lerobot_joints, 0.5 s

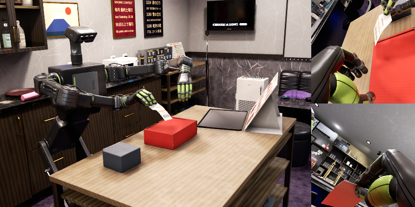R joints 88 10 -108 104 -23 -88 108, 563 90 204, 91 20 -37, 36 8 93, 0, tips 15 39 124, 21 50 125, 4 53 125, -12 47 121, -27 49 109. L joints 97 57 -84 78 116 -62 -35, 578 277 193, 11 -13 -98, -61 78 -17, 36, tips 15 -21 124, 21 -72 125, 4 -72 125, -13 -73 122, -27 -75 109. Torso joints 345. Base. Camera 1680 -953 592, -70 67 -25, 69 72 -3
{"right_j1.pos": 88.4, "right_j2.pos": 9.7, "right_j3.pos": -107.7, "right_j4.pos": 103.8, "right_j5.pos": -23.1, "right_j6.pos": -87.8, "right_j7.pos": 108.4, "right_grip.pos": 0, "right_thumb_x.pos": 14.6, "right_thumb_y.pos": 38.7, "right_thumb_z.pos": 123.7, "right_index_x.pos": 21.1, "right_index_y.pos": 49.7, "right_index_z.pos": 125.5, "right_middle_x.pos": 3.9, "right_middle_y.pos": 53.4, "right_middle_z.pos": 124.8, "right_ring_x.pos": -12.3, "right_ring_y.pos": 47.3, "right_ring_z.pos": 121.3, "right_little_x.pos": -27.4, "right_little_y.pos": 48.8, "right_little_z.pos": 109.2, "left_j1.pos": 96.6, "left_j2.pos": 57.2, "left_j3.pos": -83.8, "left_j4.pos": 77.9, "left_j5.pos": 115.7, "left_j6.pos": -61.7, "left_j7.pos": -34.9, "left_grip.pos": 37, "left_thumb_x.pos": 15.2, "left_thumb_y.pos": -21.4, "left_thumb_z.pos": 124.1, "left_index_x.pos": 21.0, "left_index_y.pos": -72.4, "left_index_z.pos": 125.2, "left_middle_x.pos": 4.4, "left_middle_y.pos": -72.4, "left_middle_z.pos": 125.2, "left_ring_x.pos": -12.8, "left_ring_y.pos": -72.8, "left_ring_z.pos": 121.9, "left_little_x.pos": -27.3, "left_little_y.pos": -74.9, "left_little_z.pos": 109.4, "t1.pos": 345.2, "forward.pos": 0.0, "left.pos": 0.0, "turn_left.pos": 0.0}

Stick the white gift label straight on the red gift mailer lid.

{"right_j1.pos": 83.5, "right_j2.pos": -2.5, "right_j3.pos": -102.6, "right_j4.pos": 90.9, "right_j5.pos": -23.8, "right_j6.pos": -85.0, "right_j7.pos": 104.1, "right_grip.pos": 0, "right_thumb_x.pos": 14.6, "right_thumb_y.pos": 43.1, "right_thumb_z.pos": 122.2, "right_index_x.pos": 20.7, "right_index_y.pos": 46.7, "right_index_z.pos": 124.4, "right_middle_x.pos": 3.9, "right_middle_y.pos": 53.0, "right_middle_z.pos": 124.3, "right_ring_x.pos": -12.8, "right_ring_y.pos": 47.3, "right_ring_z.pos": 121.5, "right_little_x.pos": -27.4, "right_little_y.pos": 48.8, "right_little_z.pos": 109.2, "left_j1.pos": 96.3, "left_j2.pos": 57.1, "left_j3.pos": -83.9, "left_j4.pos": 78.2, "left_j5.pos": 115.5, "left_j6.pos": -61.3, "left_j7.pos": -34.7, "left_grip.pos": 38, "left_thumb_x.pos": 15.3, "left_thumb_y.pos": -21.8, "left_thumb_z.pos": 123.8, "left_index_x.pos": 21.2, "left_index_y.pos": -71.8, "left_index_z.pos": 125.2, "left_middle_x.pos": 4.4, "left_middle_y.pos": -72.6, "left_middle_z.pos": 125.2, "left_ring_x.pos": -12.8, "left_ring_y.pos": -72.7, "left_ring_z.pos": 121.9, "left_little_x.pos": -27.2, "left_little_y.pos": -75.0, "left_little_z.pos": 109.5, "t1.pos": 348.7, "forward.pos": 0.0, "left.pos": 0.0, "turn_left.pos": 0.0}
